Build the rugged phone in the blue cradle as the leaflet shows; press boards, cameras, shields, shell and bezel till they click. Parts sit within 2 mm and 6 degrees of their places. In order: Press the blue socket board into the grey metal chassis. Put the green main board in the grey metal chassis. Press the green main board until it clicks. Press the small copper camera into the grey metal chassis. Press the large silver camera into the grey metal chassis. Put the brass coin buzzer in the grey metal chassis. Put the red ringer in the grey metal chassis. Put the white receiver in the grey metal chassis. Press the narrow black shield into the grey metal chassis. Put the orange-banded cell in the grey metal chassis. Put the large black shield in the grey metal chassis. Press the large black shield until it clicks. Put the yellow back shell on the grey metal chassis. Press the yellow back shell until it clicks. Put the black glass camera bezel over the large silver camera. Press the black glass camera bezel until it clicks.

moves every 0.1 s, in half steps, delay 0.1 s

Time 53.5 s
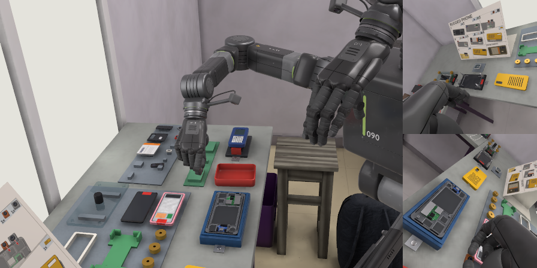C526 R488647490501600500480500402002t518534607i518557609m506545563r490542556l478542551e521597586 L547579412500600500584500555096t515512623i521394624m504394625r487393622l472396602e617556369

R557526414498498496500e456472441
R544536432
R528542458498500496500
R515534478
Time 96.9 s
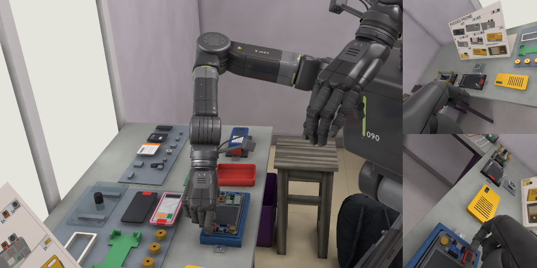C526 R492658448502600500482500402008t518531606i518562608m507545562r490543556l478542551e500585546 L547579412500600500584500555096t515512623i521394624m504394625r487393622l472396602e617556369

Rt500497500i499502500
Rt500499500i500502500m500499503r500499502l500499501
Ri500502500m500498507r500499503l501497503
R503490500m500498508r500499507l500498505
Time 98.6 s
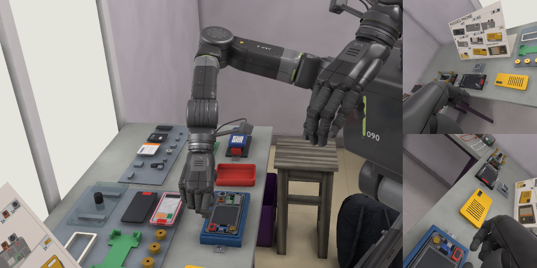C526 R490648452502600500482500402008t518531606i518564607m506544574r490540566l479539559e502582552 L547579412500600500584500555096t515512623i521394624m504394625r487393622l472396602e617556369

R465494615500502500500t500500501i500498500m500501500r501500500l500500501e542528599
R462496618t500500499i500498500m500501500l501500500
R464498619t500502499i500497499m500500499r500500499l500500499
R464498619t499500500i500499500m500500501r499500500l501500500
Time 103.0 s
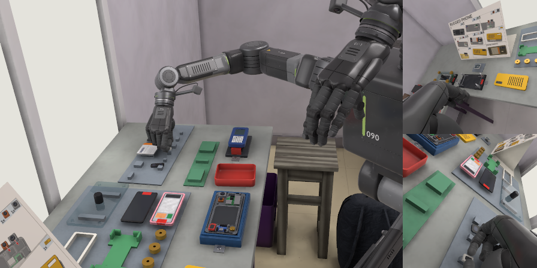C526 R460659547500600500476500403000t517535606i519556608m506544569r490540561l479540555e534605597 L547579412500600500584500555096t515512623i521394624m504394625r487393622l472396602e617556369

hold
R503492500m500500497r500501497l500500498
hold
Rt501506497m500500497l500501499
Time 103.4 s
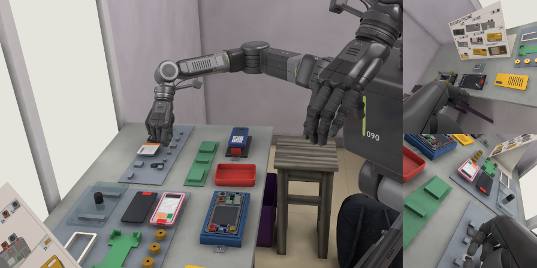C526 R460655547500600500476500403000t517535606i519556608m506544566r491540558l479540552e535605597 L547579412500600500584500555096t515512623i521394624m504394625r487393622l472396602e617556369

hold
Rm500501498r499501499l500501499
R501498496
hold
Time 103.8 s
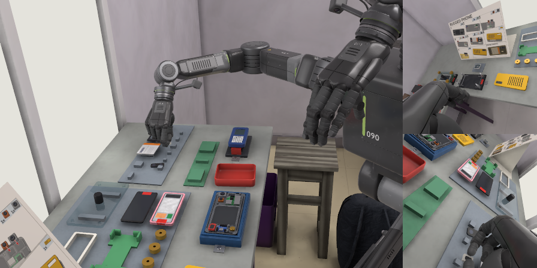C526 R460655547500600500476500403000t518535606i519556608m506545563r490541556l479541551e535605597 L547579412500600500584500555096t515512623i521394624m504394625r487393622l472396602e617556369

Rr500502499l500501500
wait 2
R507480493
R512464484
R527454462
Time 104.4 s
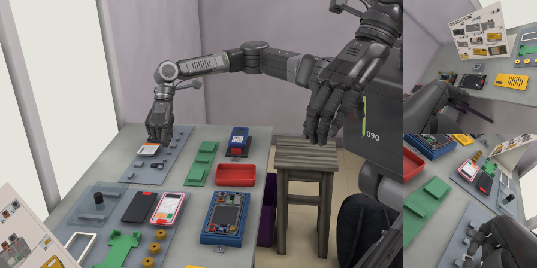C526 R460654546500600500476500403000t518535606i519556608m506545563r490543556l478542551e535605597 L547579412500600500584500555096t515512623i521394624m504394625r487393622l472396602e617556369

R541460440500502500500e510510504
R553474418e510510504
R560484408500502500500e507512501
R564492404500502500500
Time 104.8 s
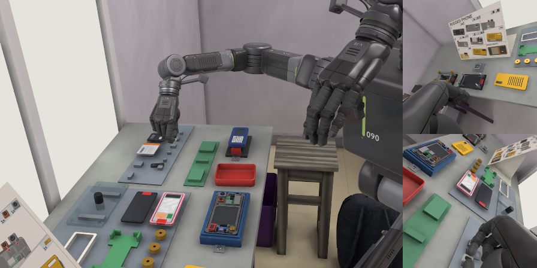C526 R467647537500600500476500403000t518535606i519556608m506545563r490543556l478542551e536606598 L547579412500600500584500555096t515512623i521394624m504394625r487393622l472396602e617556369

R564496404
R565500402500502500500
R564498401
R565500402
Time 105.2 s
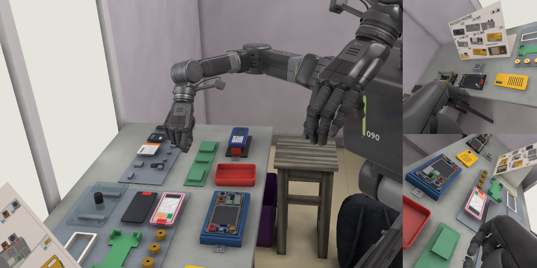C526 R478647519500600501475501403000t518535606i519556608m506545563r490543556l478542551e535606597 L547579412500600500584500555096t515512623i521394624m504394625r487393622l472396602e617556369

R564498404499502499500
R564498404
R564498404497502497500
R564504404498502496500
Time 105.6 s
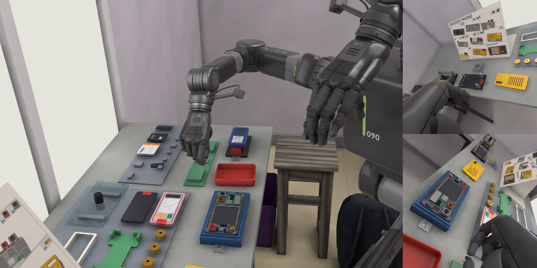C526 R490647501500600501473501404000t518535606i519556608m506545563r490543556l478542551e529602593 L547579412500600500584500555096t515512623i521394624m504394625r487393622l472396602e617556369

R561512407e443462450
R553526418498502496500e445466447
R543540436e456476454
R527544462497502497500e470494467
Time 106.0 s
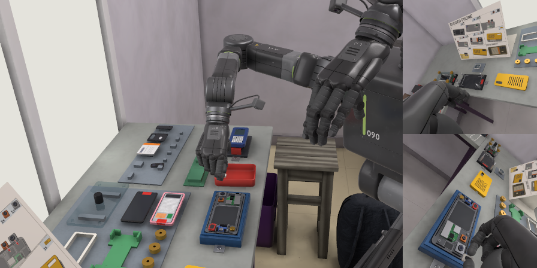C526 R501649484502600500473501404000t518535606i519556608m506545563r490543556l478542551e519595584 L547579412500600500584500555096t515512623i521394624m504394625r487393622l472396602e617555369

R515536481499502499500e484500482
R504518496499502499500
hold
hold
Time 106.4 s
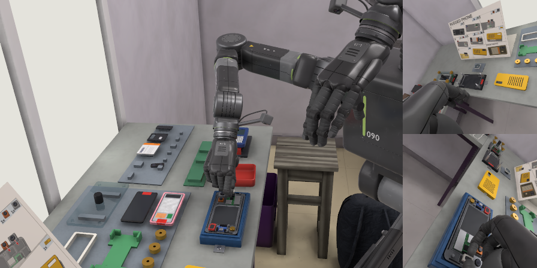C526 R504656479504600499472500404000t518535606i519556608m506545563r490543556l478542551e515594579 L547579412500600500584500555096t515512623i521394624m504394625r487393622l472396602e617556369

R503498500
hold
hold
R503500500498500496500
R503502500
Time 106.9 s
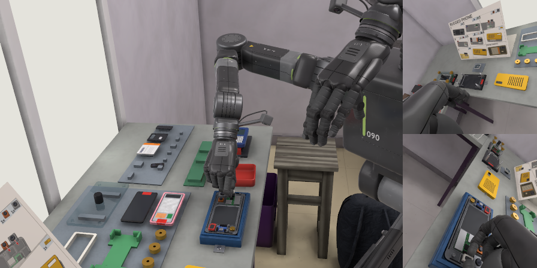C526 R505657479504600499471500404000t518535606i519556608m506545563r490543556l478542551e515594579 L547579412500600500584500555096t515512623i521394624m504394625r487393622l472396602e617556369

R503504500
R501504499
R501504499
Rt500503499i500497499
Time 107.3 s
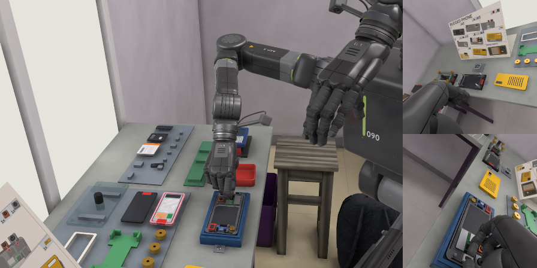C526 R505658479506600498471500404000t518535606i519556608m506545563r490543556l478542551e515595579 L547579412500600500584500555096t515512623i521394624m504394625r487393622l472396602e617556369

R503500500t500499500i500499500
Ri500501500
Rt500498500i500502500
Rt500497500i500504500
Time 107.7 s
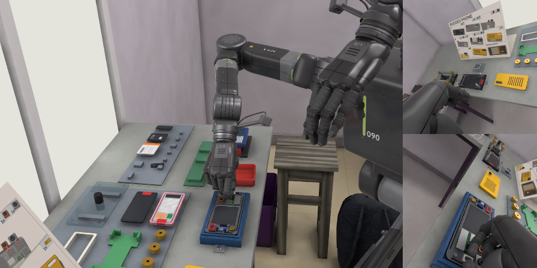C526 R505658479506600498471500404001t518534606i519556607m506545563r490543556l478542551e515595579 L547579412500600500584500555096t515512623i521394624m504394625r487393622l472396602e617556369

Rt500498500
Rt500499500i500504501
Rt500501500
R501494499
R501488499i499502501
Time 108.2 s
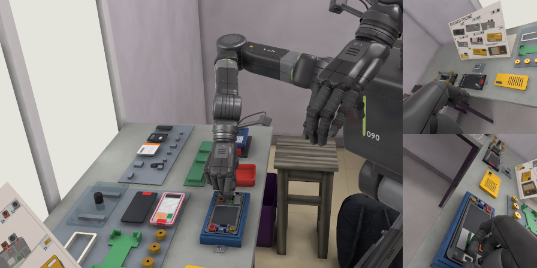C526 R505658479506600498471500404005t518532606i519559607m506545563r490543556l478542551e515595579 L547579412500600500584500555096t515512623i521394624m504394625r487393622l472396602e617556369

R501476499500498500500
R501464499i499501500m500499505r500498504l501498503
R501462499m500499506l500499503
Rm500500506r500498507l500499504
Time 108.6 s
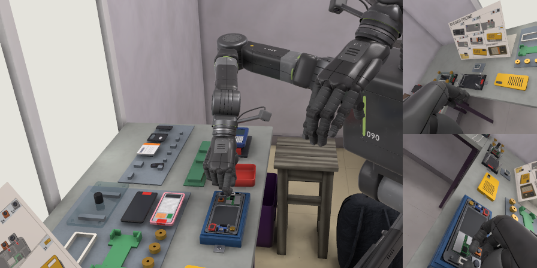C526 R505653479506600498472500404005t518533606i518561608m506544565r490542557l478541552e515594580 L547579412500600500584500555096t515512623i521394624m504394625r487393622l472396602e617556369

Rm500500506r500500504l500499502
Rm500500505r500500503l501498504
Rm500499504r500500502
R501496501t500497501i500503500m500500502r500500502l501499504
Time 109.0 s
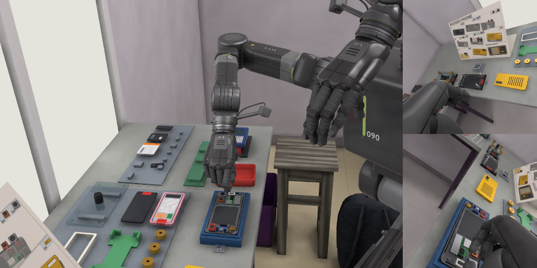C526 R505652479506600498472500404005t518533606i518561608m506544572r490541563l479539557e515594580 L547579412500600500584500555096t515512623i521394624m504394625r487393622l472396602e617556369

R498482511t499492501i499507500m500500502r500500502l500500502
R491470524i499507500m500500501r500500502
R478466550
R468474576501500501500r500499501
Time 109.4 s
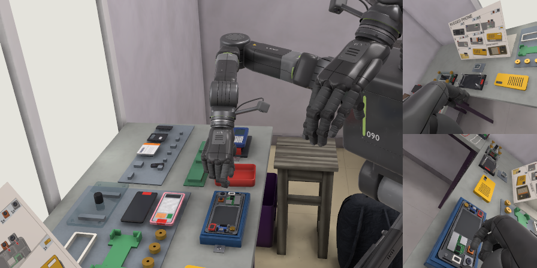C526 R503648481506600498472500404015t517526607i517568608m506543574r490541565l479539559e517594582 L547579412500600500584500555096t515512623i521394624m504394625r487393622l472396602e617556369

R457484597
R454492607500498503500
R451496610
R452498611501498501500
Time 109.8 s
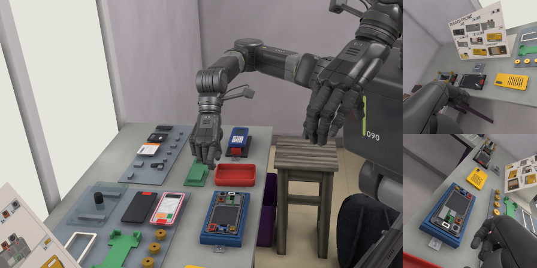C526 R495646500505600498473499404016t517525607i517569608m506543574r490540566l479539559e528601593 L547579412500600500584500555096t515512623i521394624m504394625r487393622l472396602e617556369

R449498611e555540529
R451498610501498501500
R449498608
R451498610503498503500
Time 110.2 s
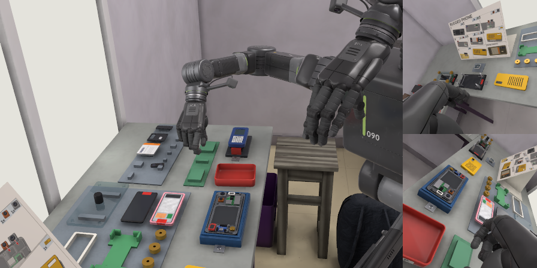C526 R486646520504600498474499404016t517525607i517569608m506543574r490540566l479539559e539609599 L547579412500600500584500555096t515512623i521394624m504394625r487393622l472396602e617556369

R449498611
R451498610503498503500e513514504
R451498610
R451498610
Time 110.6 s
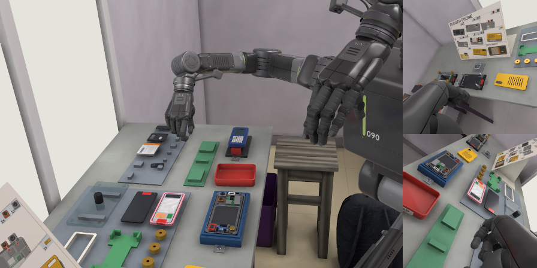C526 R476646541503600499474500403016t517525607i517569608m506543574r490540566l479539559e544612601 L547579412500600500584500555096t515512623i521394624m504394625r487393622l472396602e617556369

R451498610501498501500
R452498608
R451496607503498503500
R451498610
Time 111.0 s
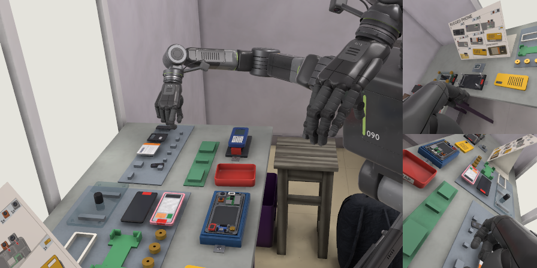C526 R467646562503600499475499403016t517525607i517569608m506543574r490540566l479539559e543611601 L547579412500600500584500555096t515512623i521394624m504394625r487393622l472396602e617556369

R448502610503498503500
R452512605
R458528590
R468542571501500501500
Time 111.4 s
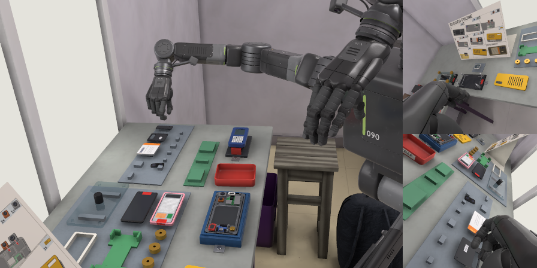C526 R457647583501600499476499403016t517525607i517569608m506543574r490540566l479539559e535605597 L547579412500600500584500555096t515512623i521394624m504394625r487393622l472396602e617556369

R481546545503500503500
R490538523
R500520506
R501506501
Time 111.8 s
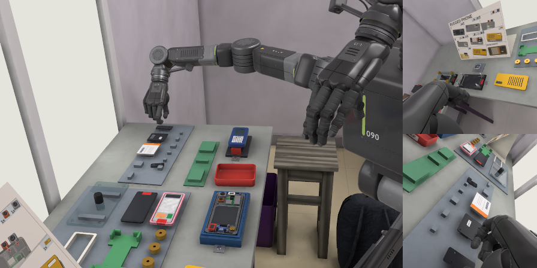C526 R453656591501600500477500403016t517525607i517569608m506543574r490540566l479539559e528601592 L547579412500600500584500555096t515512623i521394624m504394625r487393622l472396602e617556369

hold
hold
hold
R501508496500498500500
R501520496
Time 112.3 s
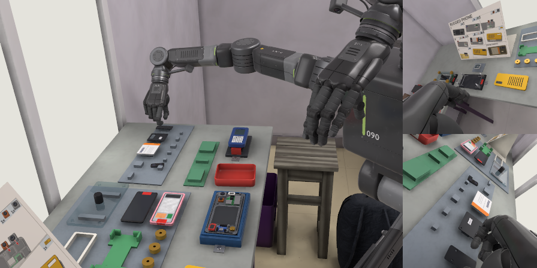C526 R453656591500600500477500403016t517525607i517569608m506543574r490540566l479539559e527601592 L547579412500600500584500555096t515512623i521394624m504394625r487393622l472396602e617556369

R501526496
R503520497
R503512497
R504506498
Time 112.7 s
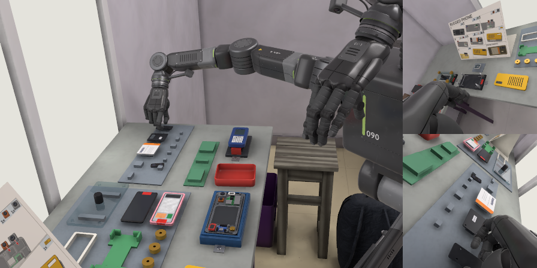C526 R453661590500600500477500403016t517525607i517569608m506543574r490540566l479539559e526602591 L547579412500600500584500555096t515512623i521394624m504394625r487393622l472396602e617556369

R501502499
hold
hold
Rt501503500i501497500
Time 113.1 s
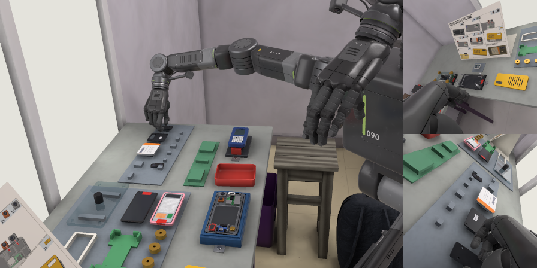C526 R453662590500600500477500403016t517525607i517569608m506543574r490540566l479539559e526602591 L547579412500600500584500555096t515512623i521394624m504394625r487393622l472396602e617556369

Rt501506500i501495500
Ri501495500
Ri500495500
Rt500499499i500499499
Ri500497498m500500499
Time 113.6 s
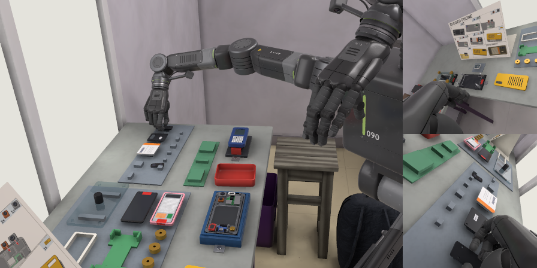C526 R453662590500600500477500403009t518530607i518565608m506543574r490540566l479539559e526602591 L547579412500600500584500555096t515512623i521394624m504394625r487393622l472396602e617556369

Rt500502497i501495497m500500497r500500497l500501498
Rt500504498i501495498l501500497
R504496498t500505498m500500497r500500497l501501497
R504488498t500506498i501493498m500500497r500500497l501501498
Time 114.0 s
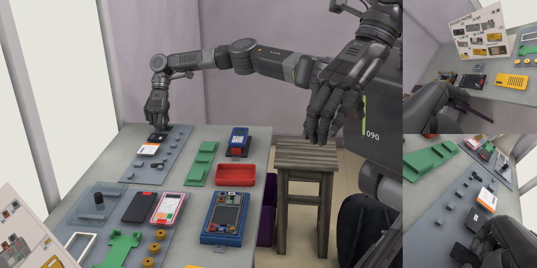C526 R453662590500600500477500403010t518529606i518564607m506543572r490540564l479539558e526602591 L547579412500600500584500555096t515512623i521394624m504394625r487393622l472396602e617556369

R503480497m500500497r500500497l501501498
R501466499t500506497m500500497r500500497l500500498
R501460499
R501466499m500500497r500500497l500500498
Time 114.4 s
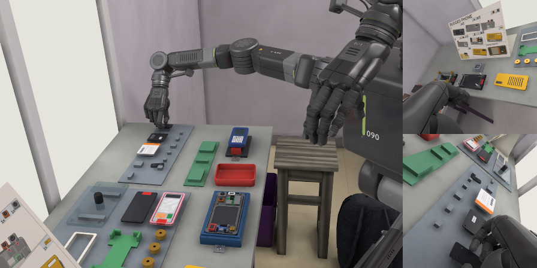C526 R453659590500600500477500403010t518529607i518563608m506543568r490540561l479540555e527602591 L547579412500600500584500555096t515512623i521394624m504394625r487393622l472396602e617556369

hold
hold
Ri501492496m500501497r500501498l500501498
hold
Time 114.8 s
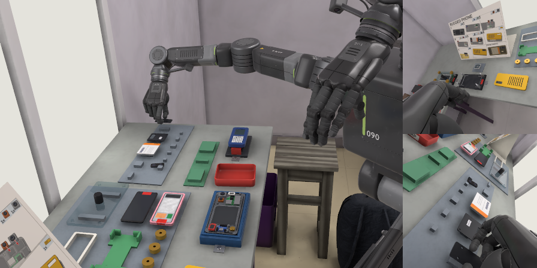C526 R453655591500600500477500403009t518529607i518564609m506544565r491540558l479540553e527601592 L547579412500600500584500555096t515512623i521394624m504394625r487393622l472396602e617556369

R504488496t500509496i502489495
R507470490t501512494i503487493r499502500
R510454471499498501500r499502500l500501500
R518448445t500513494i502486493
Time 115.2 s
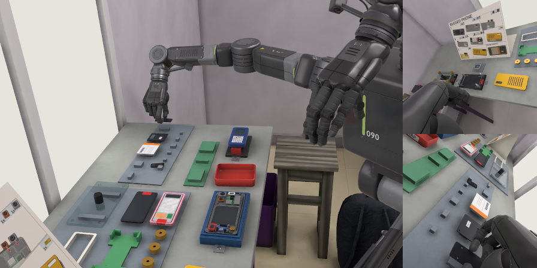C526 R453653590500600500477500403010t518529607i518563609m507545563r490541557l478541551e528601592 L547579412500600500584500555096t515512623i521394624m504394625r487393622l472396602e617556369

R526456418r500501499
R534470401
R538484388
R538494382
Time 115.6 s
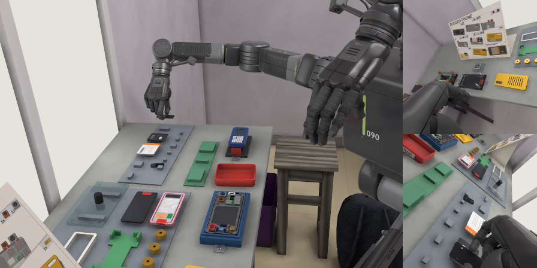C526 R457646577500600500478500402010t518529607i518563609m507545563r490543556l478542551e535604597 L547579412500600500584500555096t515512623i521394624m504394625r487393622l472396602e617556369

R538498382
R538498382
R536496384e501506499
R536498384500498500500e494502497
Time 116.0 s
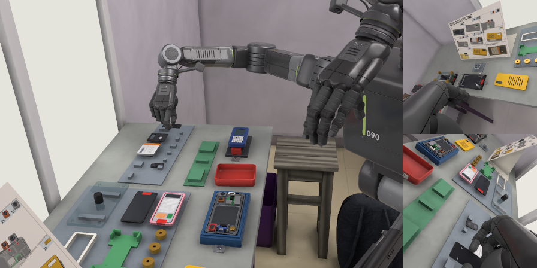C526 R464645556500600500478500402010t518529607i518563609m507545563r490543556l478542551e539606600 L547579412500600500584500555096t515512623i521394624m504394625r487393622l472396602e617556369

R536498384e487498493
R538498382
R538498382
R538498382
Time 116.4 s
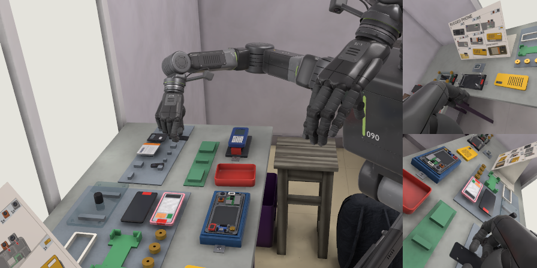C526 R471645534500600501479501402010t518529607i518563609m507545563r490543556l478542551e537606598 L547579412500600500584500555096t515512623i521394624m504394625r487393622l472396602e617556369

R538498385
R536496384
R538498385
R536498384
